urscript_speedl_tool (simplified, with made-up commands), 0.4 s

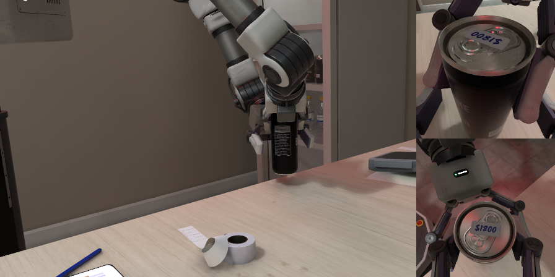R 142 181 935, 8 62 78, 99 0 -11, 51. L 143 226 915, 21 38 -90, -97 0 -23, 96. Camera 311, -1 21 98, 100 6 0

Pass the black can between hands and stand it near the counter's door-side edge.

right: speedl(in_tool([-0.037, -0.008, -0.081, -0.03, 0.00, 0.03]), a=5)
right: rq_move(143)
left: speedl(in_tool([-0.030, 0.001, -0.077, 0.00, -0.03, 0.00]), a=5)
left: rq_move(0)
